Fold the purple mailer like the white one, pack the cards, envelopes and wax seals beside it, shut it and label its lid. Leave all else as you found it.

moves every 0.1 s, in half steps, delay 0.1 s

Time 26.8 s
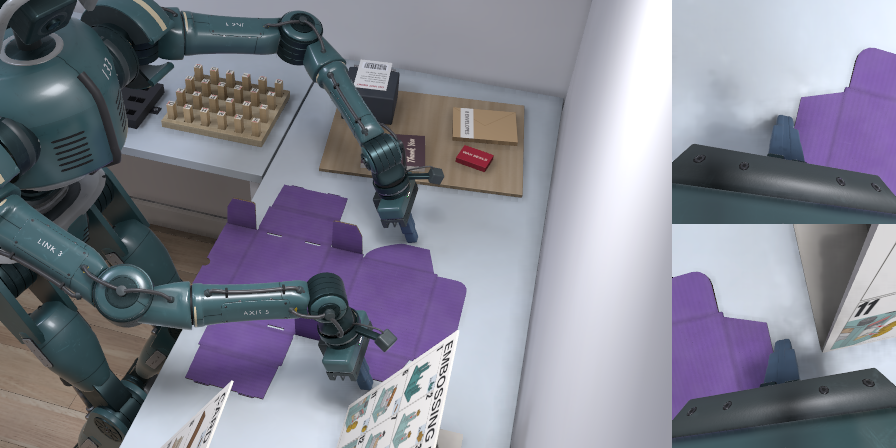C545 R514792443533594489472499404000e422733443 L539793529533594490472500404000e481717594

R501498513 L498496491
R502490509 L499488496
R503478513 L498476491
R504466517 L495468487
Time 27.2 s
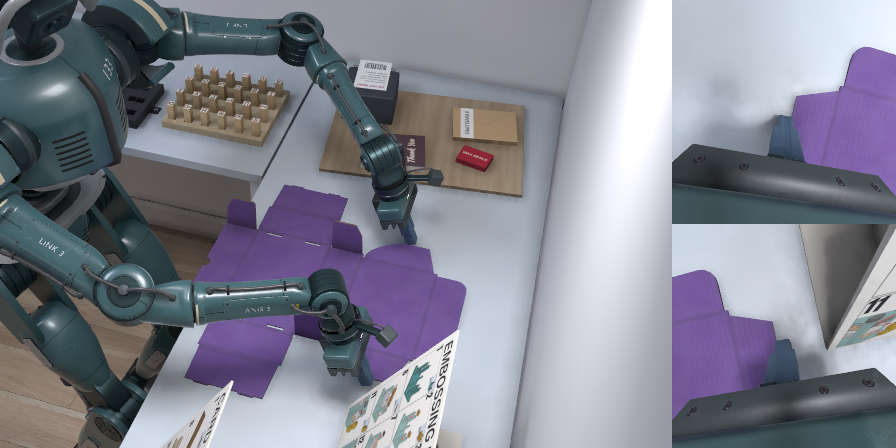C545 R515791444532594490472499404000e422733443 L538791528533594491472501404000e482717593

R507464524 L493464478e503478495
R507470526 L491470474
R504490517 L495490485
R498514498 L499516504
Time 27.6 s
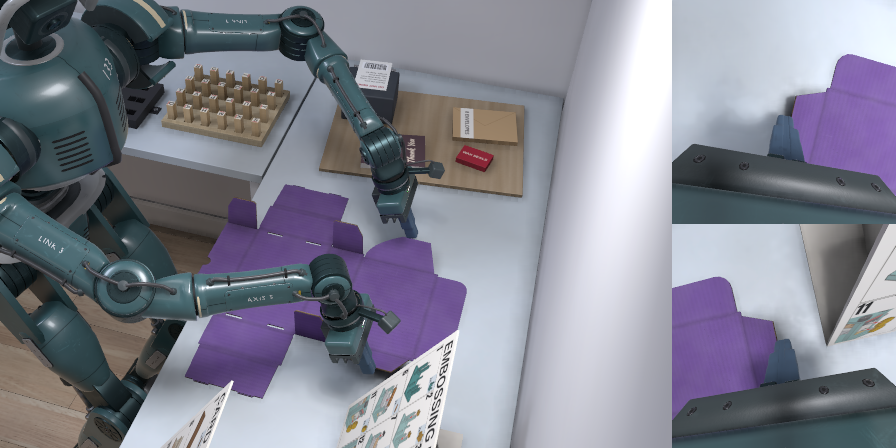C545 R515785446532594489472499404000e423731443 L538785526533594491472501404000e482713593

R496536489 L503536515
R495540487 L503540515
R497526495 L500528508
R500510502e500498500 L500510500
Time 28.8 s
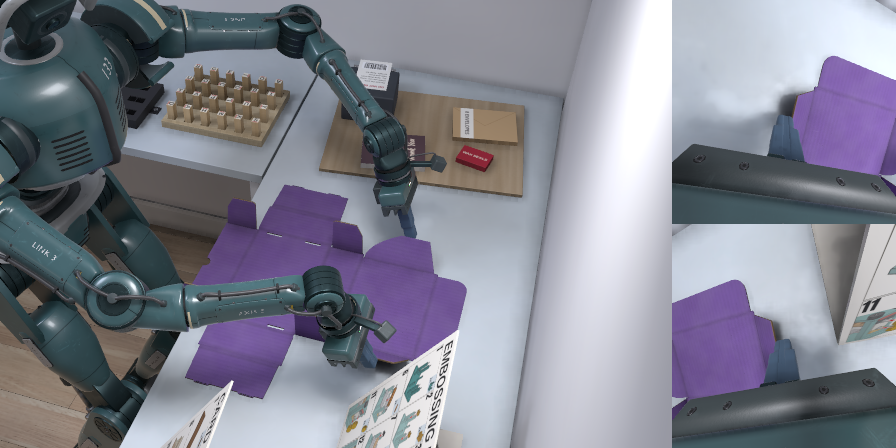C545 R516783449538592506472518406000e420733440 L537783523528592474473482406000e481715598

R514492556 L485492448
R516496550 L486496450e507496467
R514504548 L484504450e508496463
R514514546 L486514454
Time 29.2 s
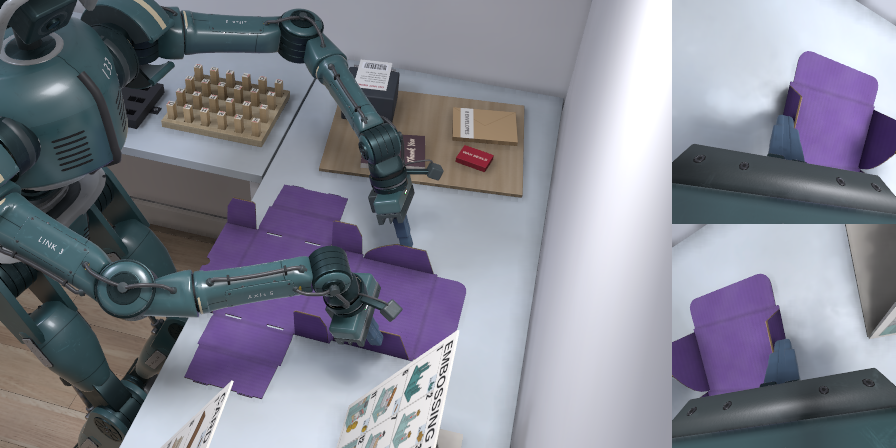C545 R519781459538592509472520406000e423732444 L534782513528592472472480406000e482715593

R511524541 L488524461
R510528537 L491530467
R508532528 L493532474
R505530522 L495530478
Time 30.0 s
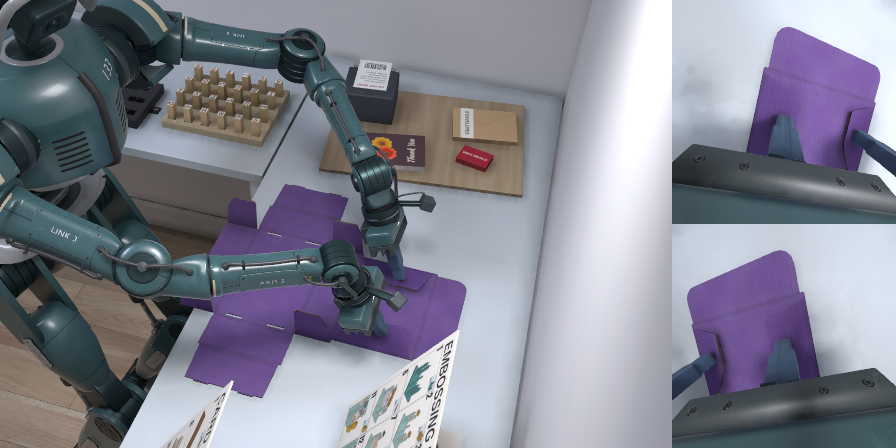C545 R522790470539592508472520406000e427733456 L531791502528592472472480406000e483719582

R501460504 L498460498
R497420505500500500528e499474467 L494418499500500502528
R484418509496500491500 L471414504505500507500
R462456516491502486500 L442450512513502513500
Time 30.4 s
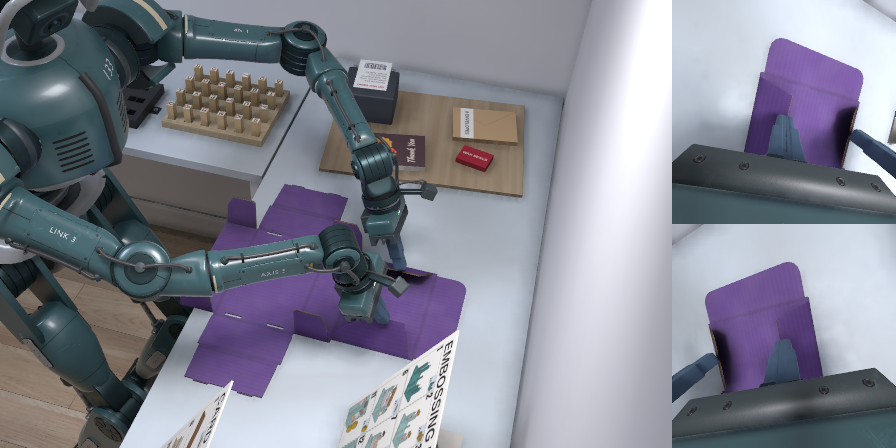C545 R522780471539592508473520406003e427730453 L530780502527592472472480406004e483716584

R450480522489502483500 L426472521520504519500e500470508
R443478524486504479500 L424472539524504522500e501468513
R436476523485504476500 L426474559525502524500e499470522
R430482520485504474500 L434480578527502524500
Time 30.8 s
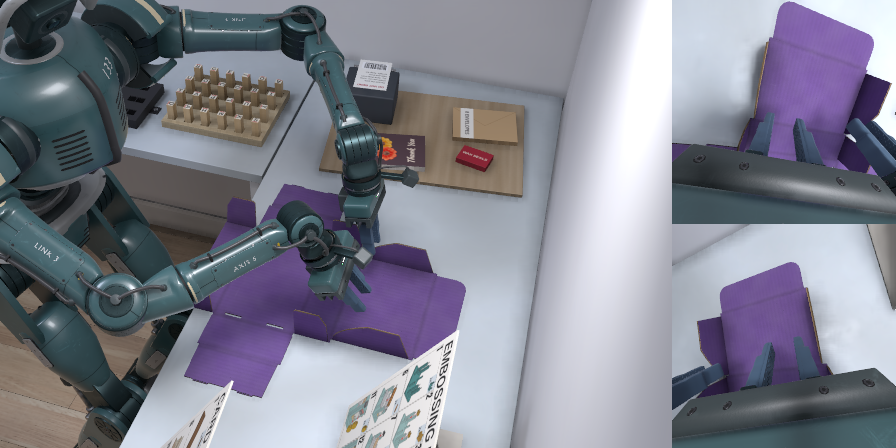C545 R511774476552585499473515405028e419735440 L515773508514598485472490405028e484709586

R430478513485502474500 L450488577525504526500
R426488508485502476500 L469512559520504531500
R427488505483504476500 L487528532517502534500
R425488504483504474500 L497536512515500536500
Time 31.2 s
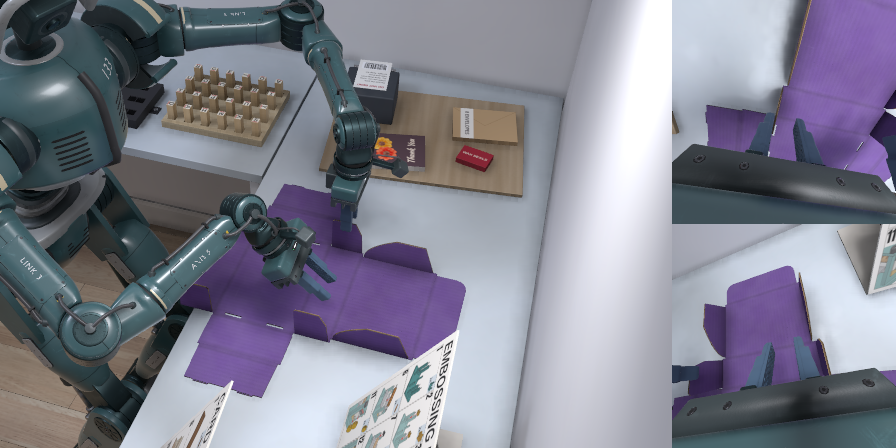C545 R496770478567574489474510404028e410741431 L506773521494600501471499404028e483707591

R425486504485504474500e462516475 L502536500512500537500
R427488505485504476500 L507532497510500537500
R427488505483504476500 L507528497511500535500
R430488503485504476500 L507524497511500535500
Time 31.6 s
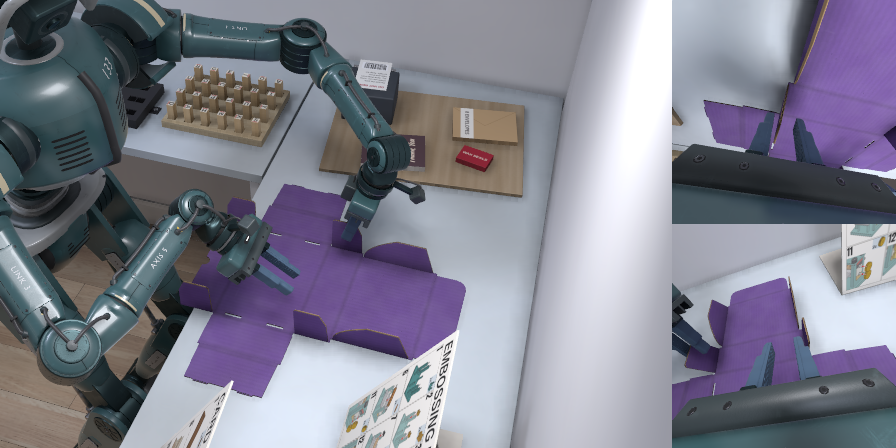C545 R481767479578559480472504404028e402745426 L506780522468594509471500404028e484712580

R440490503488502479500 L507518497510500529500
R467494503492502488500 L504510499504500517500
R487498501
R498500502498500500500 L502502502
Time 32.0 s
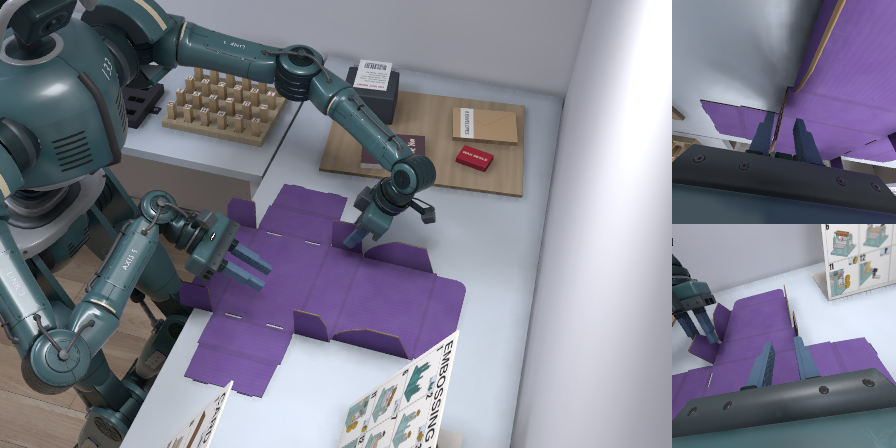C545 R470766480584547475471500404028e397749424 L507783521452587514471499404028e482718566

hold
hold
L502500500502500500500
hold
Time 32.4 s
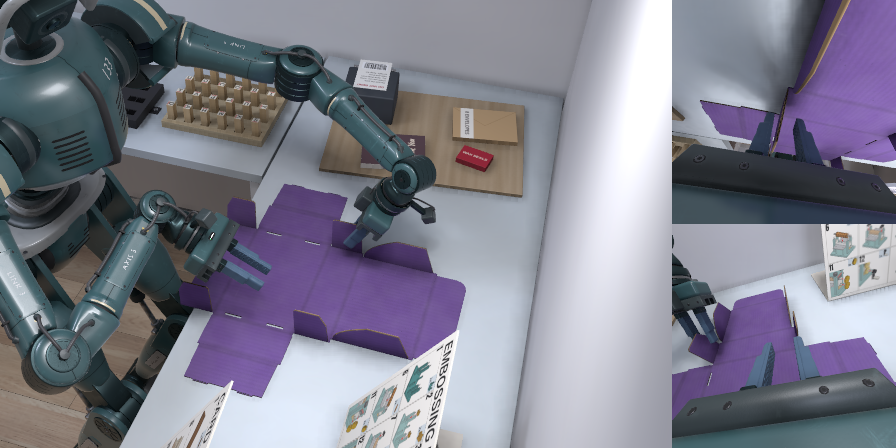C545 R470766480585547475471500404028e397749425 L507783521452587514471499404028e482718566

hold
hold
L500494502500500500488
L501490504500500500472
hold
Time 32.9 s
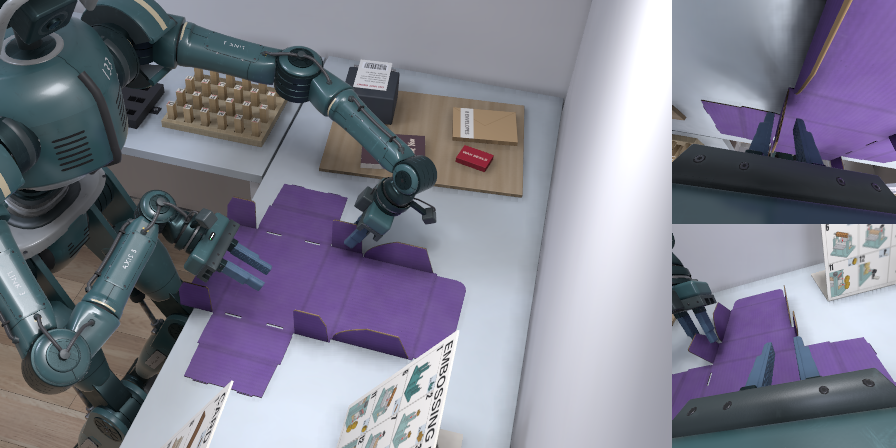C545 R470766480585547475471500404028e397749425 L507783521452586515471500404028e482718565

L500498502
hold
hold
hold
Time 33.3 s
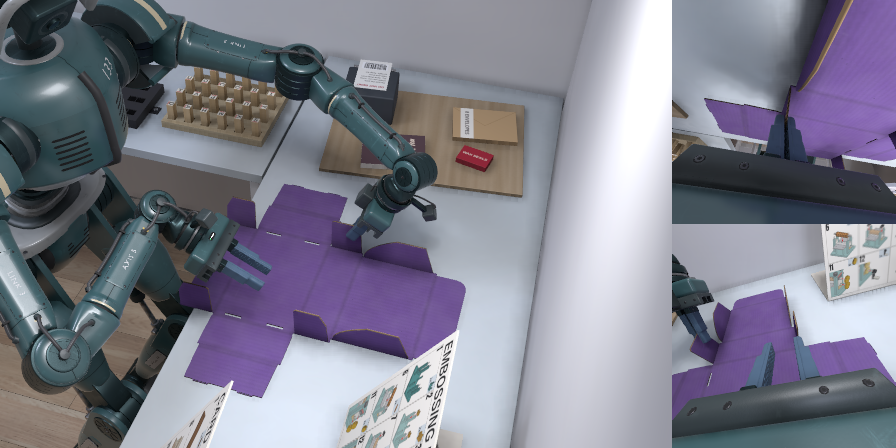C545 R470766480585547475471500404028e397749425 L508782522452586515471500404003e482717566

R498500500 L502498500498500498500
R490502500498500491500 L506496499496500489500
R477506501494500482500e485508495 L513492499494500480500
R471508502493500478500 L516490500491500474500
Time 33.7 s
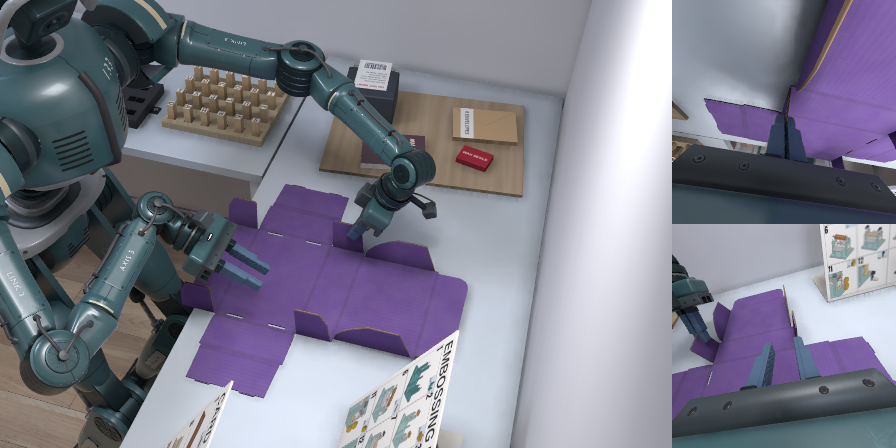C545 R469766480586543474471500404028e396750424 L508781522456589513471500404003e483717568

R471506502493500478500 L520490500490498469500e508472549
R471506502493500478500 L523490499489498465500
R469506501495500478500 L523492499490500463500
R471506502495500476500 L523494499488500461500
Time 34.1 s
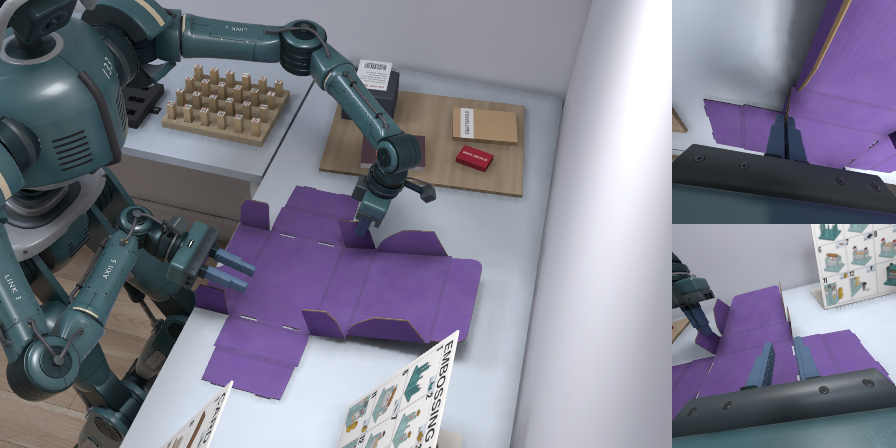C545 R463767480592528472471499404028e392752424 L512779522476597507472500404003e484712578

R471506502493500476500 L521494498488500461500
R471508502493502478500e487514503 L521494498488500463500
R473508502494502480500 L518496500489500467500
R483504502497500487500 L513498499493500476500
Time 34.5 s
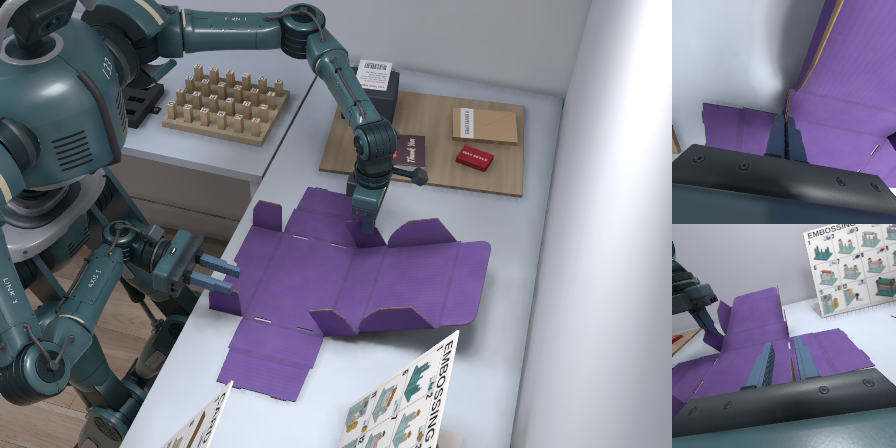C545 R456769481595511471471500404028e387756424 L516778522501600499471500404003e483709588

L506500499497500487500
L504500499499500494500
hold
hold
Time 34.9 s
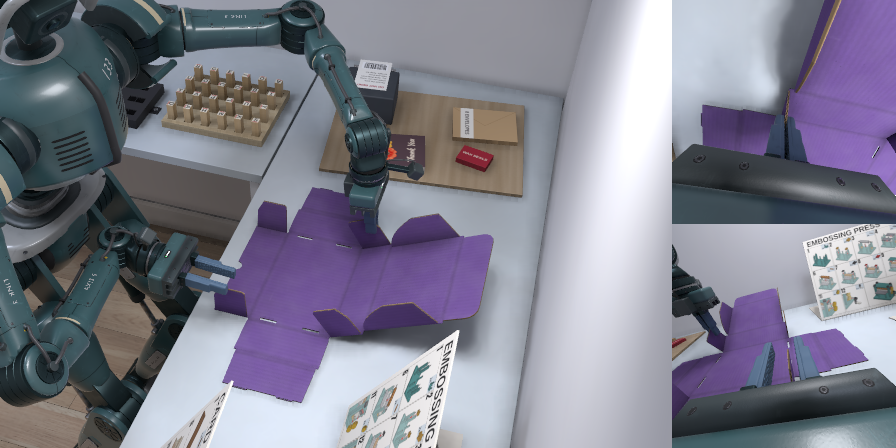C545 R455769481596507471471500404028e386757424 L517777522509600497472500404003e483708591

L500502500
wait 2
R496532501
R493564503
R491580504500498500500e487520513
R491572504e491516512
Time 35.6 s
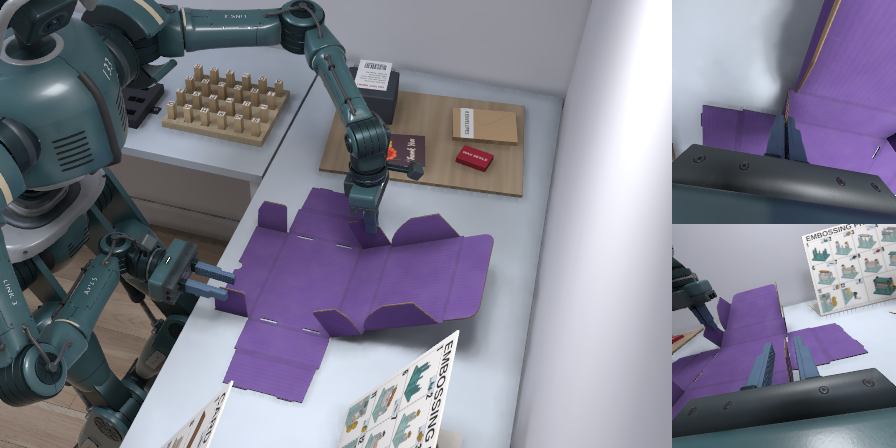C545 R454775481596507471471500404028e384759425 L517777522509600497471500404003e483708591

R493546503
hold
R500502502
R500500500500500500488
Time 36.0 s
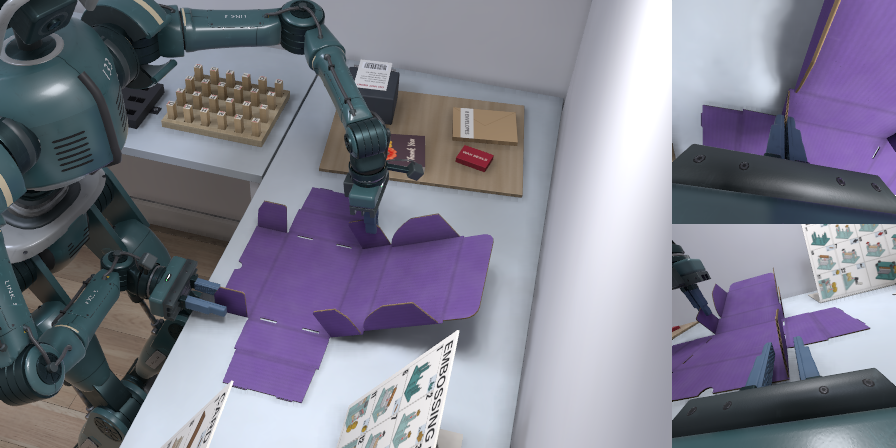C545 R453785482596507472472500404028e383761427 L517777522509600497471500404003e483709591

R500500500
hold
hold
R500500500500500502484
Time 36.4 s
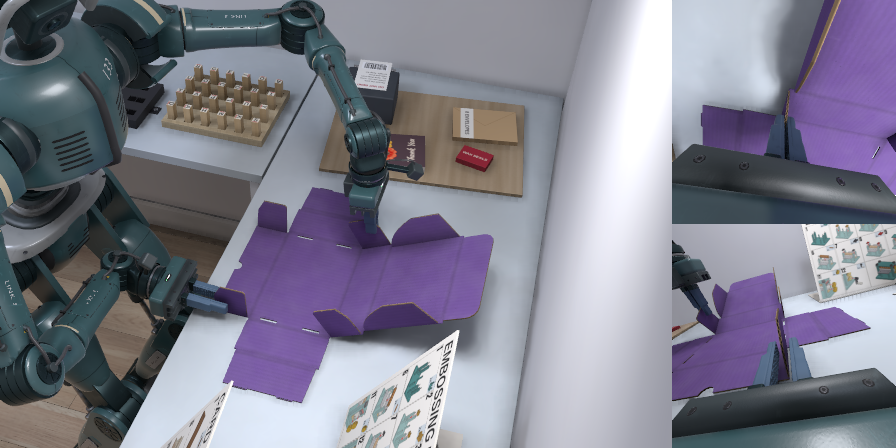C545 R453785482596507472472500404016e383761427 L517777522509600497471500404003e483709591

hold
hold
hold
R502498500500500502500
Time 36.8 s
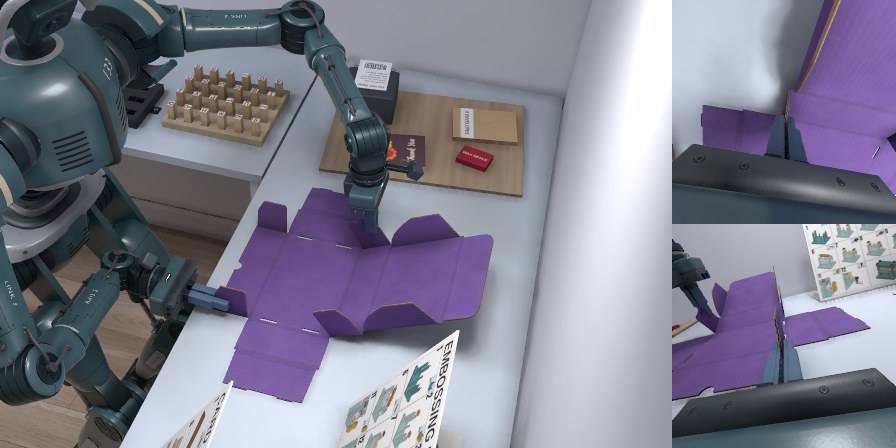C545 R453785482596508472472500404002e383761427 L517778522509600497471500404003e483709591

R504494499505500513500
R509490498508500528500
R511488496510500537500e512478484
R513490497512500539500e518476485
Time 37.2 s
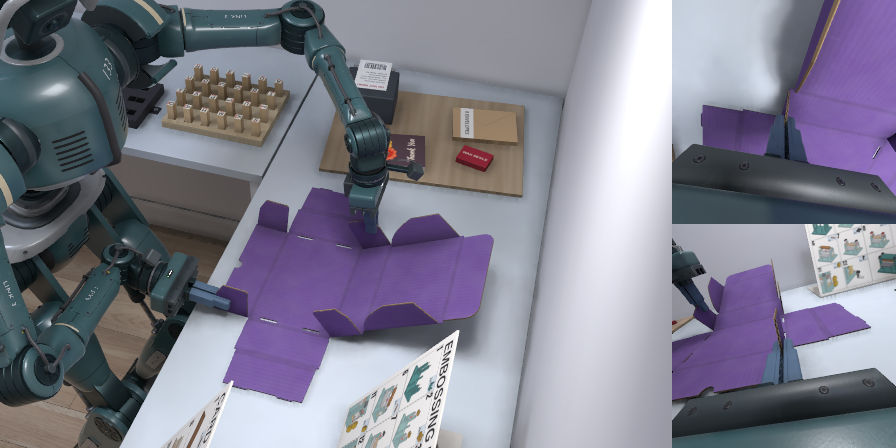C545 R454784482595518473472500404002e383760426 L517778522509600497472500404003e483709591

R513492497512500539500e519478488
R513492497512500539500e521480490
R513494497510500539500e524478493
R515494497512500539500e528478496
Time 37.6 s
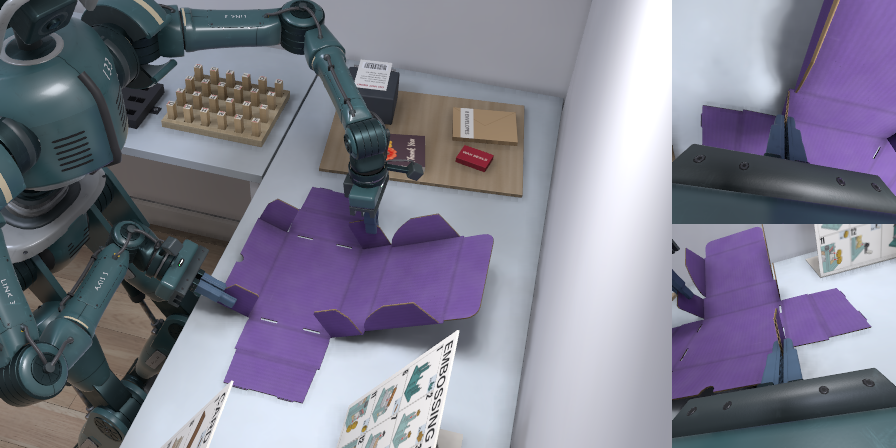C545 R456782481586545475473500404002e387755423 L518778522510600497472500404003e483709591

R515496497512500539500e527478498
R515496497512500539500e529478500
R515498497512500539500e528478502
R515500495512500539500e530480504 L498500500498502498500
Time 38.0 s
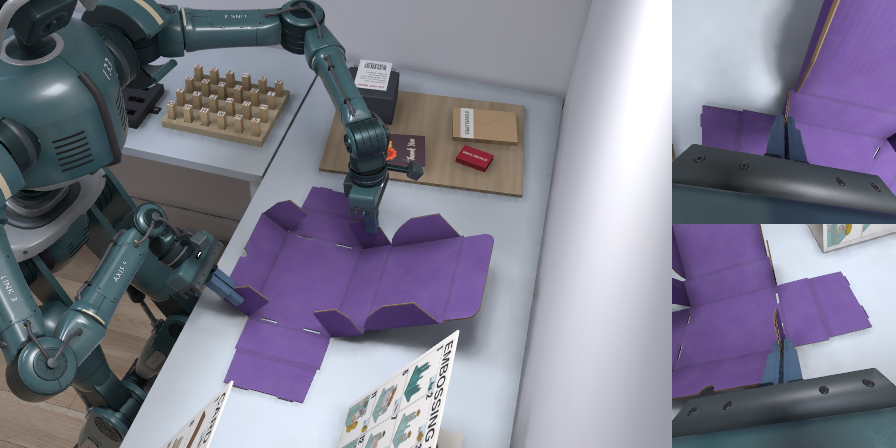C545 R459781480570568480473500404002e392750422 L518778522510599498472500404003e483708591

R515502495512500539500e531480507 L491498502495502485500
R515502497512500539500e520488504 L483496504492500472500e491488541
R515500497512500539500e530484513 L478496507490500463500
R515502497510500539500e535482516 L476498507488502463500
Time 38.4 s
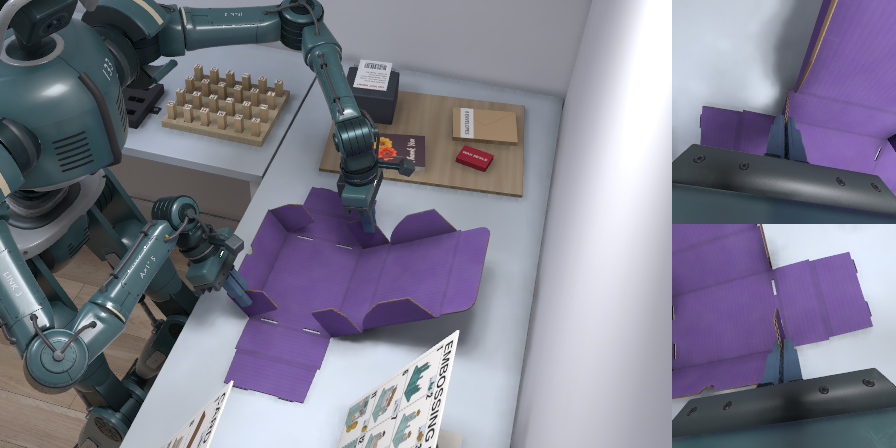C545 R463781479548587487473500404002e398747423 L516777522520598495472501404003e482708595

R517504496510500537500 L476502507489502465500
R517506498510500537500 L476502507489502465500
R515506497510502537500 L476504505489502465500
R515508495510502537500 L476508505489502465500
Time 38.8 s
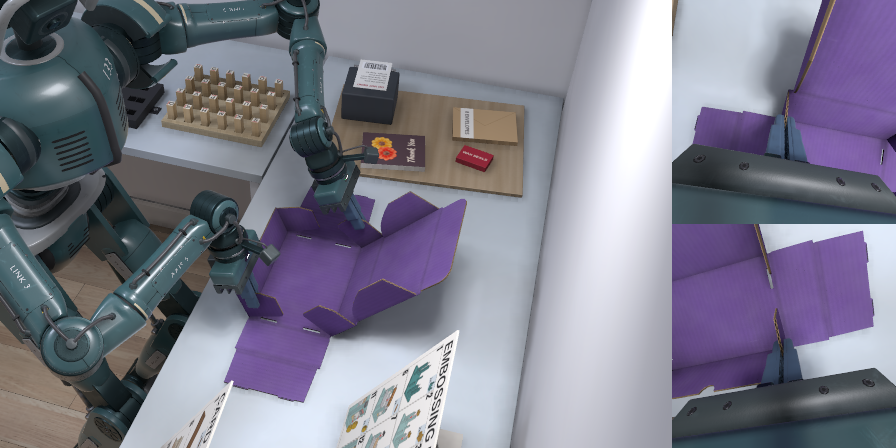C545 R466781478522597494473500404002e405743427 L511777524546588488473501404003e480708603

R517508496512502537500 L476510505491502465500e495520511
R515510497511500535500e535478526 L476514505491502465500
R510508500507500524500e527474516 L476516505491502465500
R506508499503502513500e515478505 L478518505491502465500
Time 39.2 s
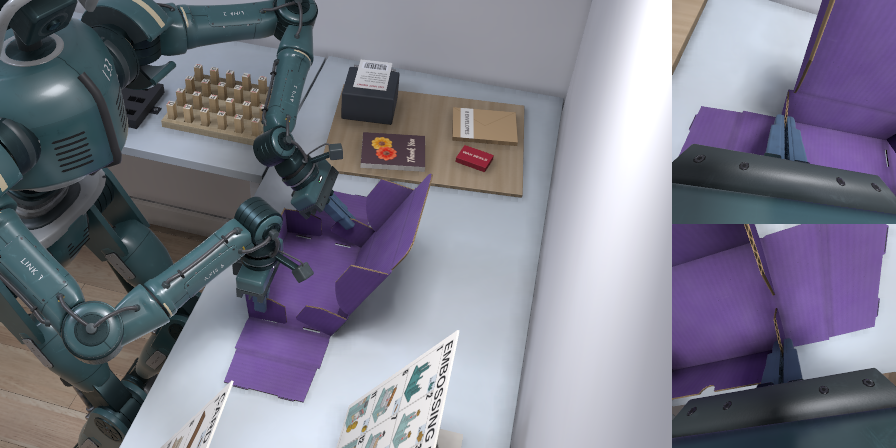C545 R468783477495600501473500404002e412740432 L507778525568571481473501404003e478713606

R504506499 L479522504491504465500
L481522502492502470500
L487524501496502483500
R502504500502500500512 L494522499501502496500
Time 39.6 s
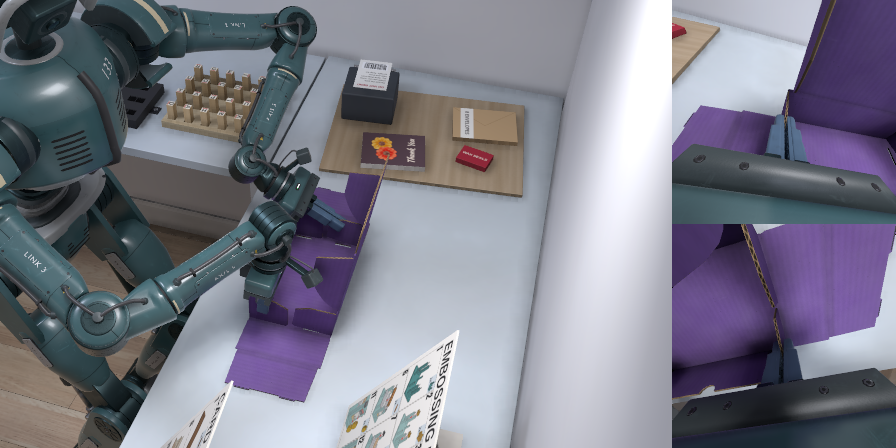C545 R469783477490599503473500404002e414737433 L503780526584548476473500404003e477722604

hold
R502504500500502502500 L500518498
hold
hold
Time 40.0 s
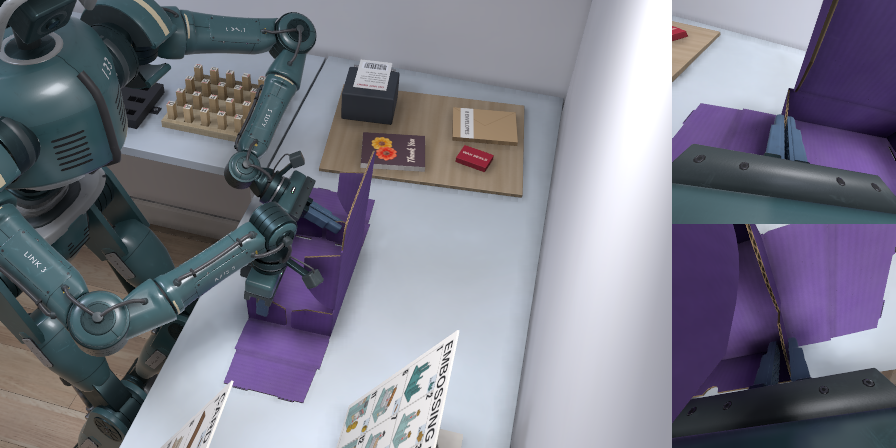C545 R469784477489599504473501404014e414738433 L502781526586546475472500404003e477723604

R500500498500500500500
hold
hold
hold
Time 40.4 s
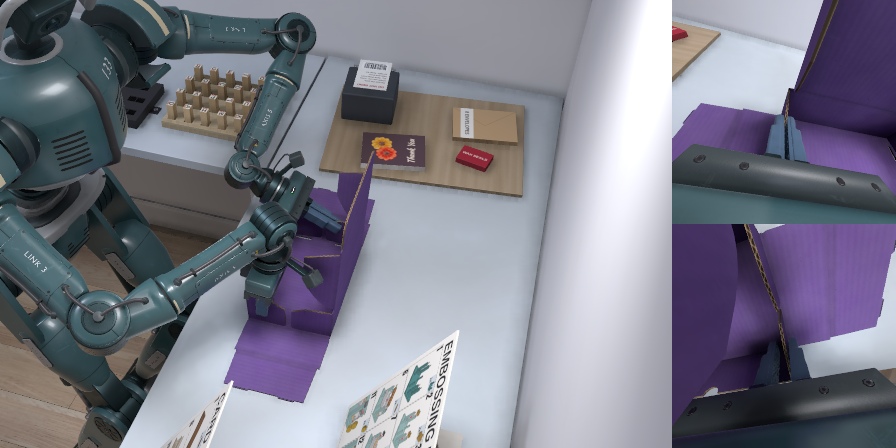C545 R469783477489599503473500404014e414738433 L502781526586546476472500404002e477723604

R500474500e504482493
R497446497500500498500e505460479
R490432481502502490500e487460458
R484446462506504481486e460480440
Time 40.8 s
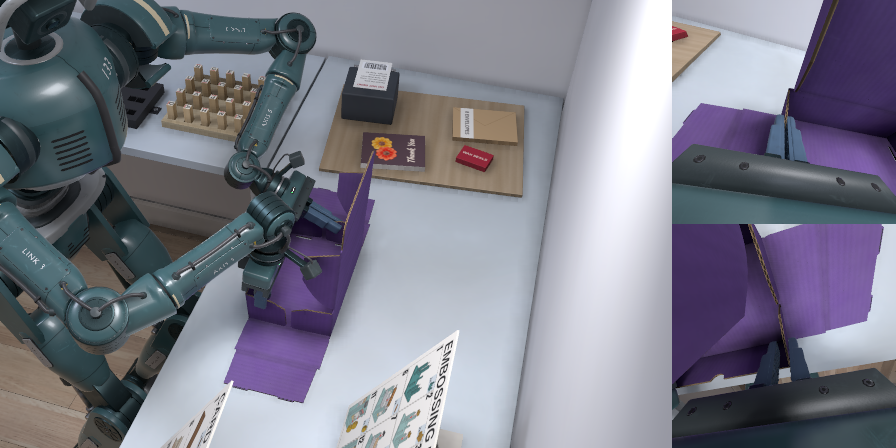C545 R468776477491600503473501404014e415734431 L502781526586546476472500404002e477723604

R486470444510506472500
R490494432513508468500
R497510428514508466500
R503518429514508464500
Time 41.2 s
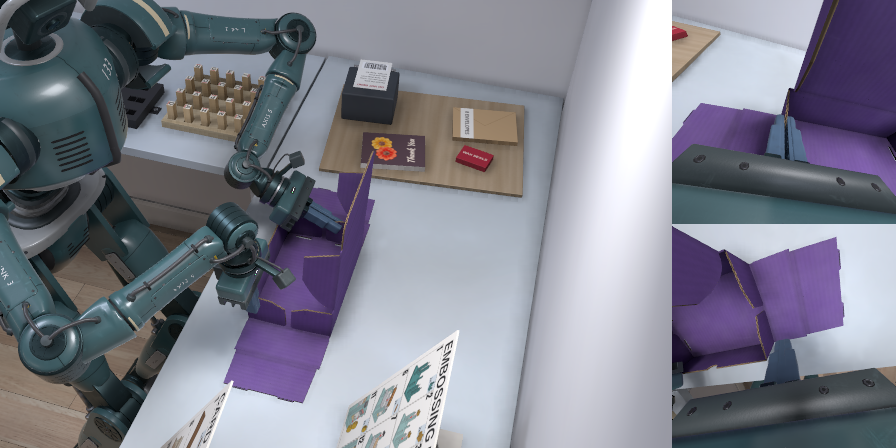C545 R465771465512599511470514406000e403732418 L502781526585546475472500404002e477724604

R509522430514508464500
R513524431514508464500
R517524430514508464500
R517524430512508464500 L502516500502502502500
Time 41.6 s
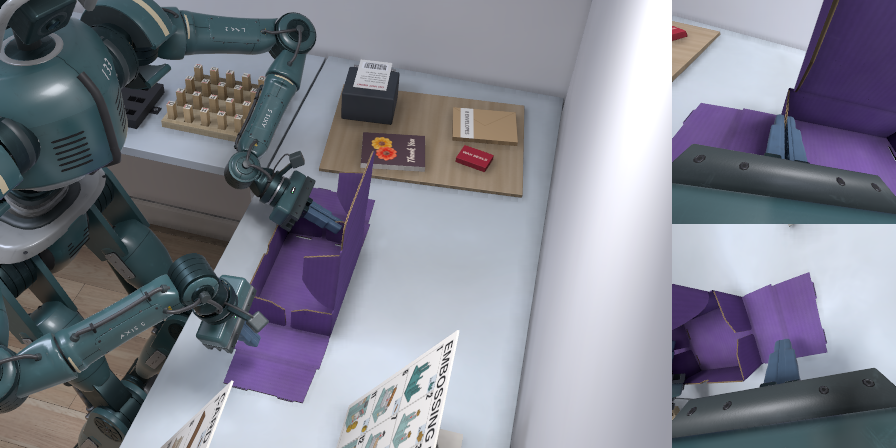C545 R467775451537591519470531410000e383737408 L502781526585546475472500404002e477724604

R515524430512510464500 L502514502497502503500
R515528434512508464500 L503512505493502505500
R513548450511506470500e445512498 L503510507489500506500
R511562468507506479500 L503508507489500506500
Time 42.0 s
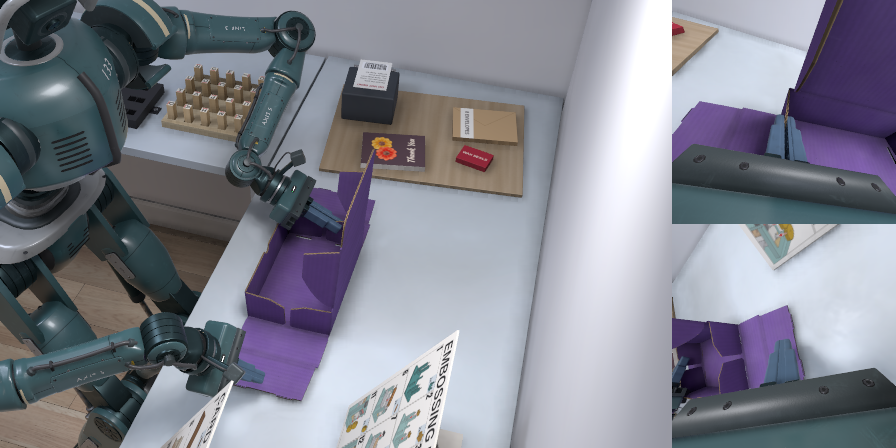C545 R470781437560576524475546414000e366740405 L502781526585546473472496404002e477723605

R507550485505504489500 L503508505491500504500
R503524495
R502506498500500498500 L502508502
hold
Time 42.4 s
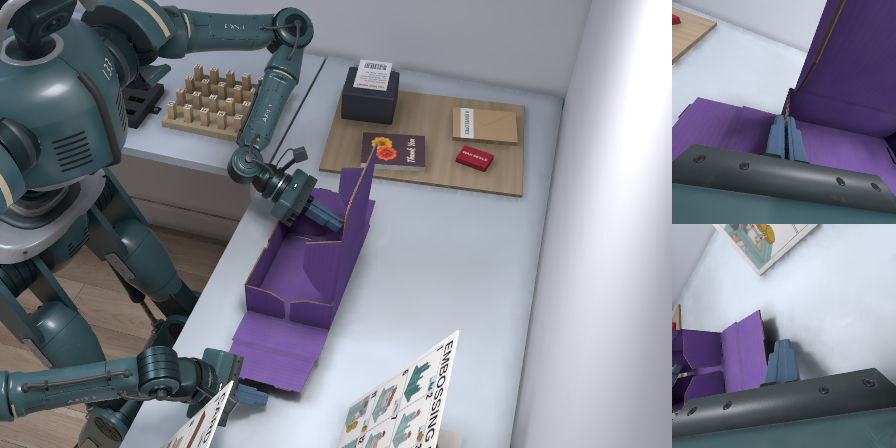C545 R471789434566571524477550416000e362742406 L502781527584546470472490405003e476723608

hold
hold
R505500522
R510498539 L502508502502500500500
R509490535 L502508500506500499500
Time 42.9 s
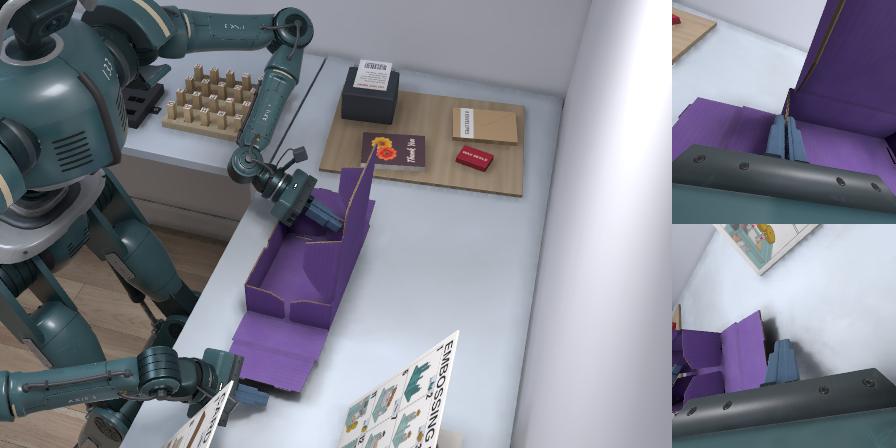C545 R472789435566571524477550416000e362743406 L502781527584546470471490405003e476723608

R505476515 L500508498513500499500
R505460515 L499508494515500497500
R506452518 L499508496515500497500
R507444524 L500508498
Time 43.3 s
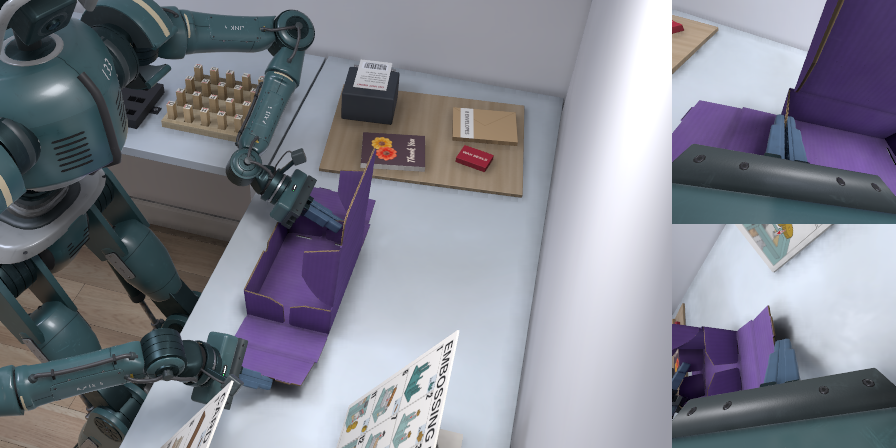C545 R473785440566571524477550416000e364743407 L502781526585546474472497404002e477723606

R508442528500500500514
R511442535
R512448537500500500528
R515454544
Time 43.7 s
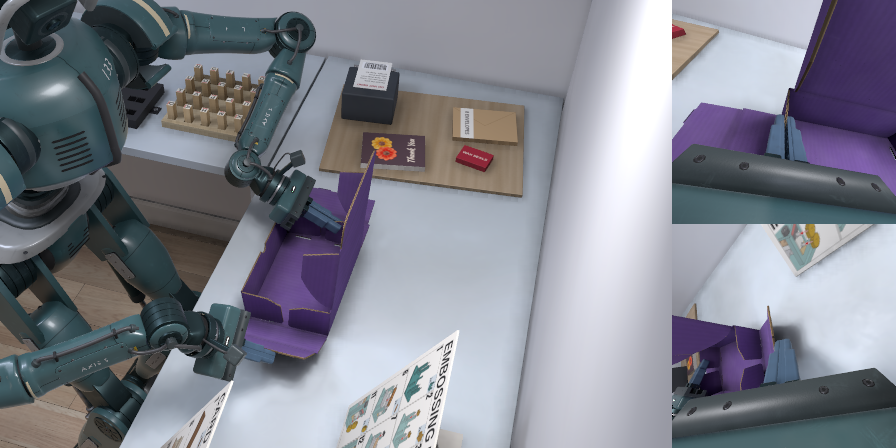C545 R474773446566571524477550416000e368741406 L502781526585547475472500404002e477724605

R515462552500500500540
R516472559500500500540
R517484561502500500540
R516496557502500498540
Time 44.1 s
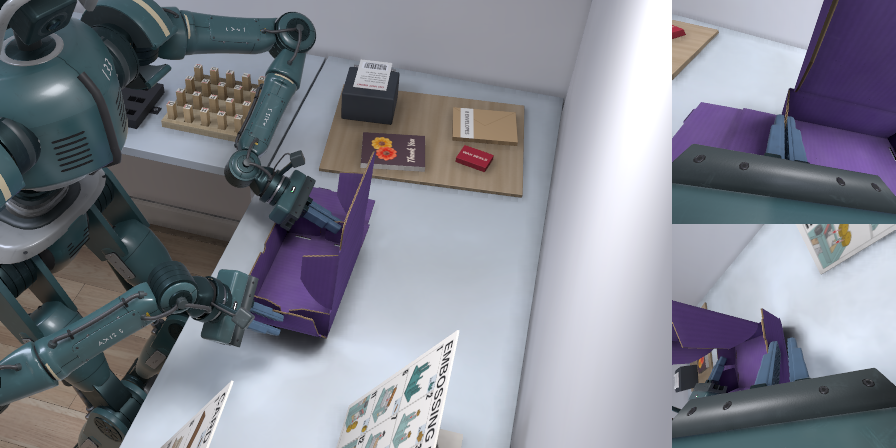C545 R477765456566571524477549416017e376742408 L502781526585547475471500404002e477724605

R514506548504498499532
R513514546506498499500e521514517
R514522548509500498500e518518520
R514532550509500498500
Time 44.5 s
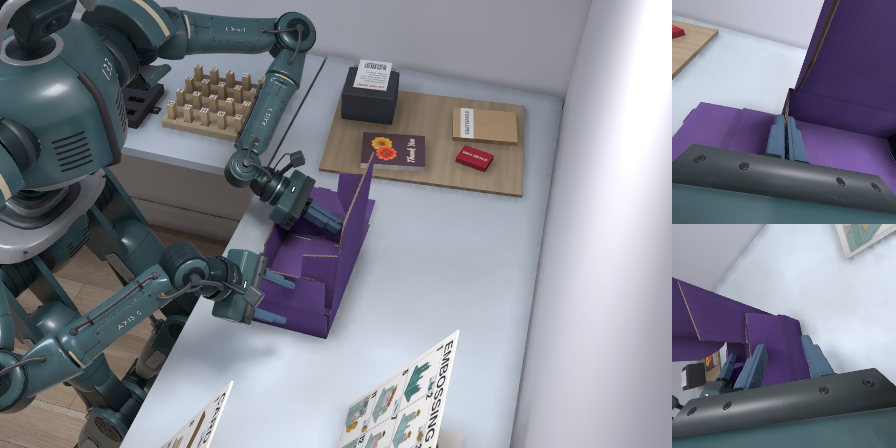C545 R480765466567570526478552418052e383745413 L502781526585547475471500404002e477723605

R512542550509500498500
R510544537502498500500
R507540526493498503500
R503534515485500505500
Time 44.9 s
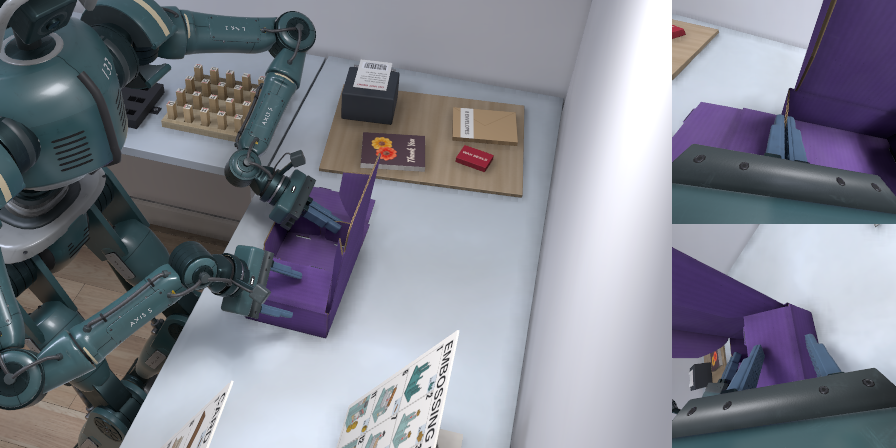C545 R483771475568567529478557420058e385750418 L502781526584547475471500404002e477723605

R502534509478500507497
R501532504471498510497
R502532502465500511496
R502530502463500512500
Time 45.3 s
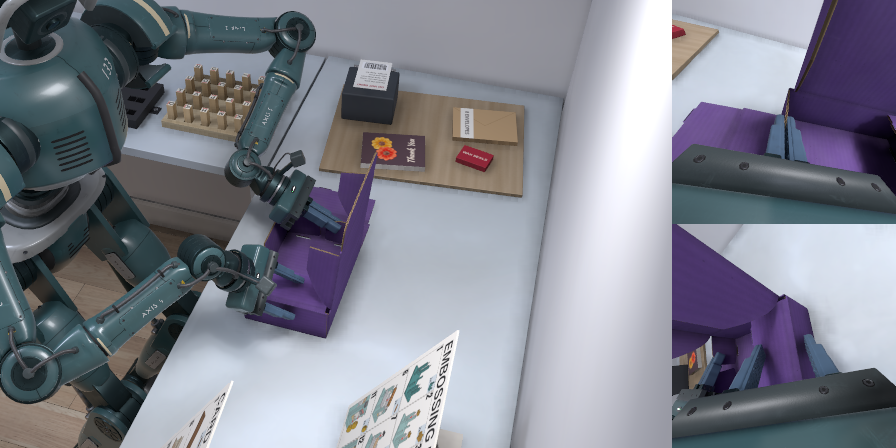C545 R483777478565573520477544413055e390751421 L502781526584547475471500404002e477723605

R502530500463500512492
R500528498467500511500
R500528500471498510488
R499524496471498510500
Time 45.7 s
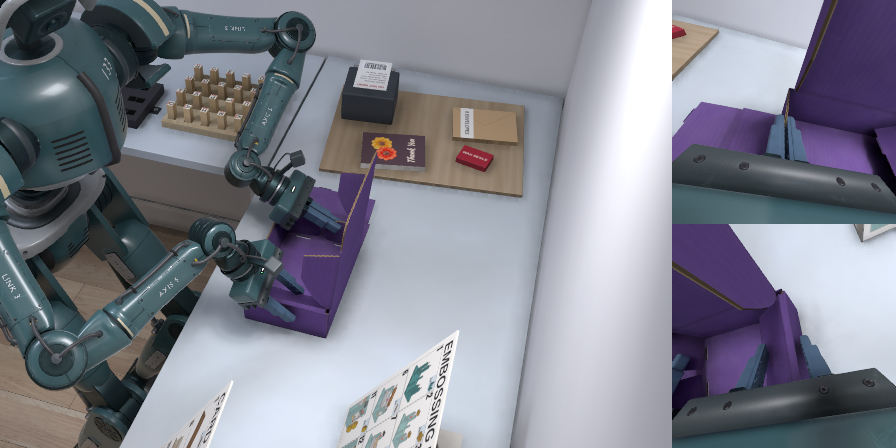C545 R483782477560580499474518405045e398750426 L502781526585547475472500404002e477723605

R498522498476498509490
R499516496486500507490
R499510496495500503490
R497504493502498502490e496492489
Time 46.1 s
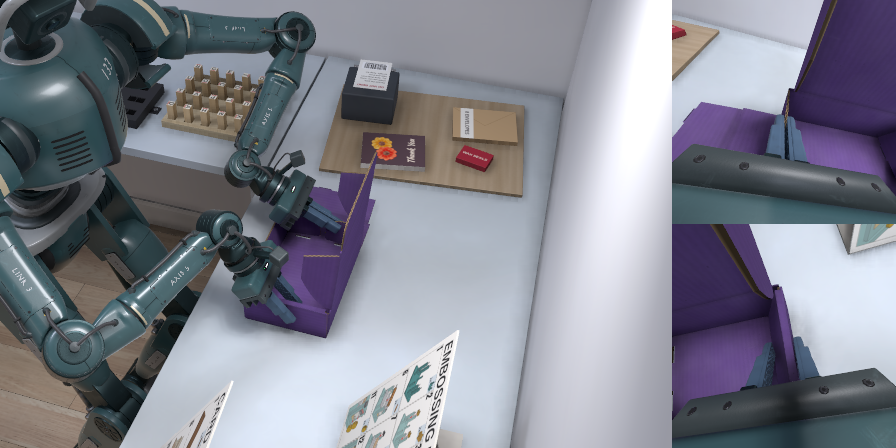C545 R483784475556581484473500404026e402749429 L502781526585547475472500404002e477723605

R497500493502498500490
R499496494502498500491
R499494494502498500492
R501496496500498500494
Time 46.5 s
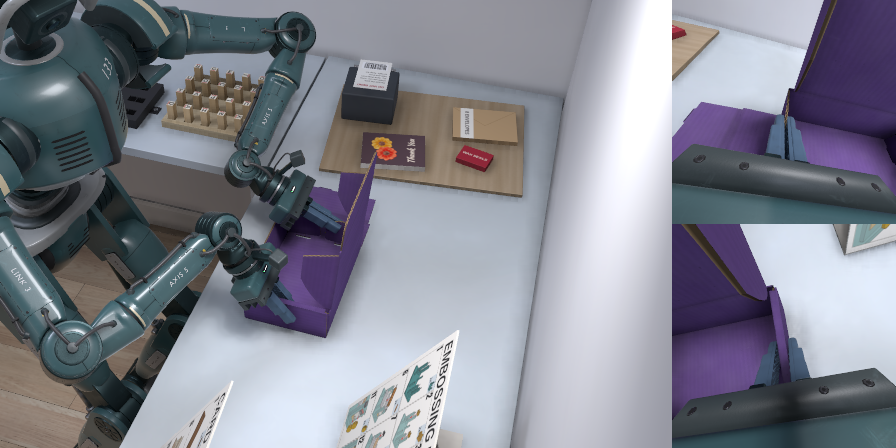C545 R482784474555582484473500404011e402748427 L502781526585547475472500404002e477723605

R500498500500498500495
R500498500502498500495
hold
hold
R495516503502500500506 L504510501502500498514
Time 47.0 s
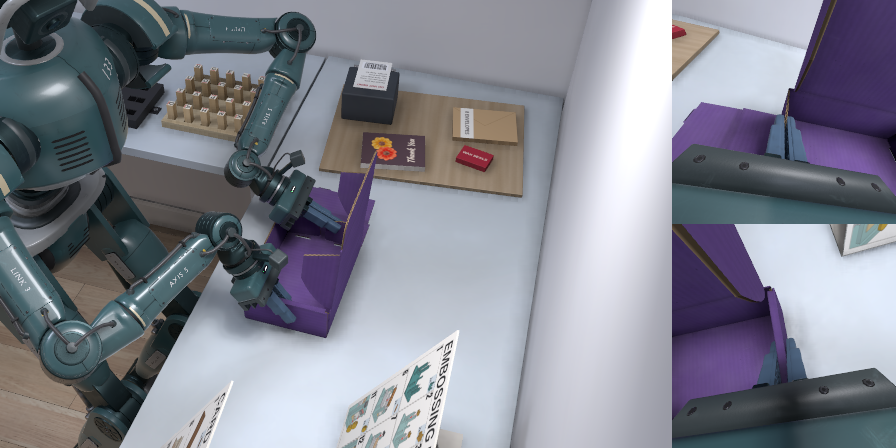C545 R482784473555582483473499404009e402747427 L502781526585547475472500404002e477723605

R491534504
R491546504502500500500
R491556504502500502506 L500504502
R495548503 L486484507e502492502
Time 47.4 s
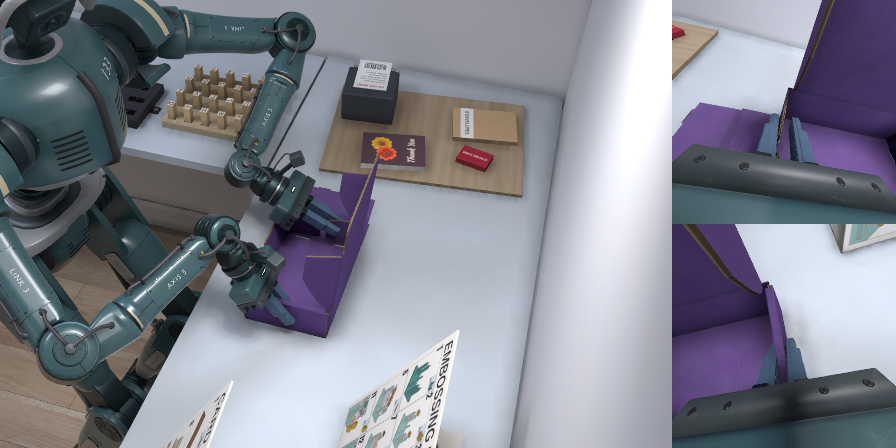C545 R482786473556581483472500404009e401749428 L502781526585547475471500404016e477723604

R498534502 L472456516502500500500e499478514
R498524502502500502500 L471440530497500505500e490464545
R498516502 L477446548491502514497
R498514502 L491472568487504524500
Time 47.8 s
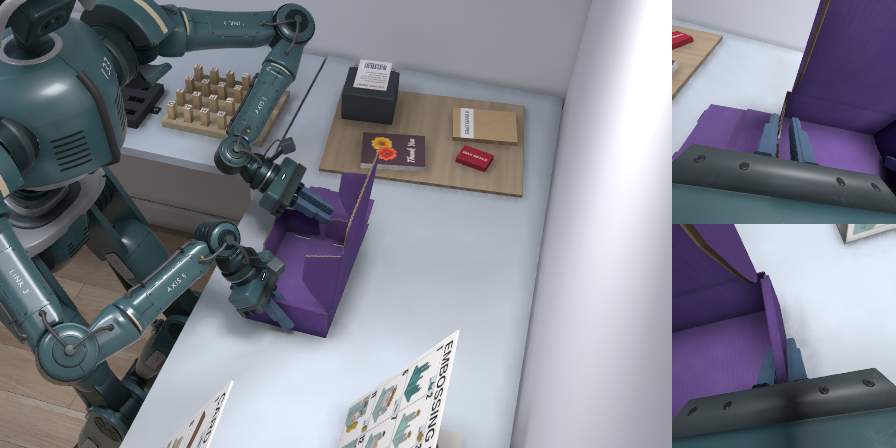C545 R481789474555581483472500404009e400750428 L496773529584548474471499404016e476719609

L503500580483506529500
R498512502 L517518582481508533497
L525526581481508533500
L530532576479506532497
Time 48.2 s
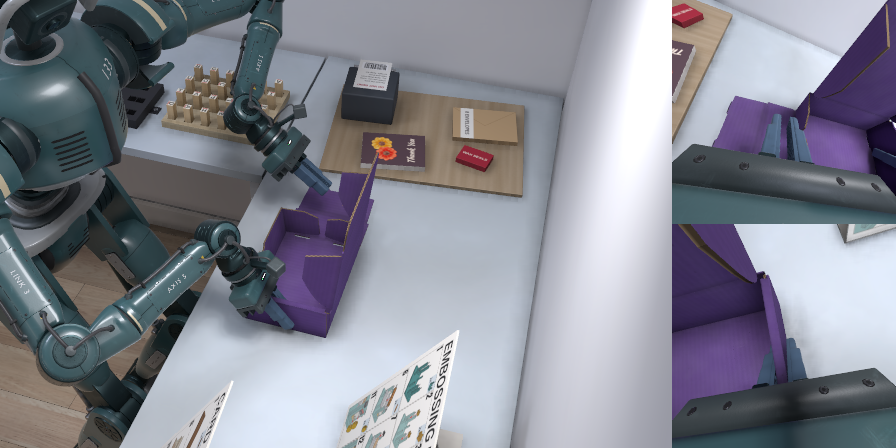C545 R481789474555582483472500404009e400750428 L496771544572560465469482406010e460712634

L531534572479506532500
R498512500504500499500 L531530562481506529497
R498512500509500498500 L527524553485506523500
R498512500511500498500 L523526546487506522500
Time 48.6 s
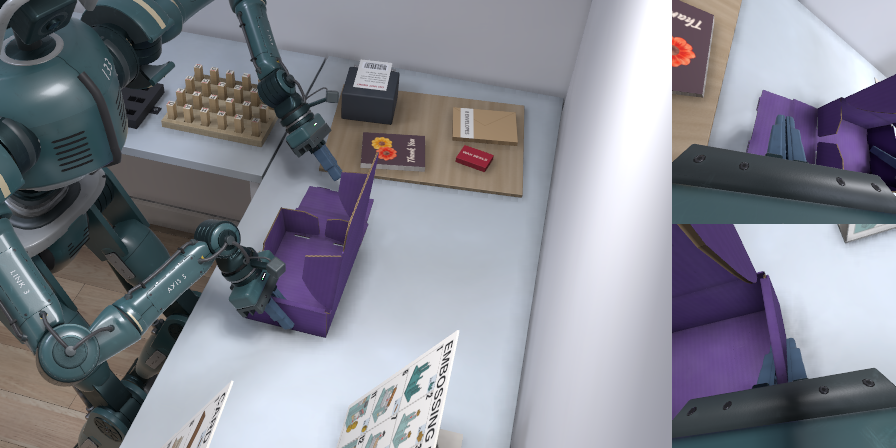C545 R481789474555582484472500404009e400750428 L503777559556568453472463412000e442708646

R498512500513500497500 L521544535488504518500
R498512500513500497500 L515566524490504516500
R498512500511500498500 L509556514494502511500
L505528507
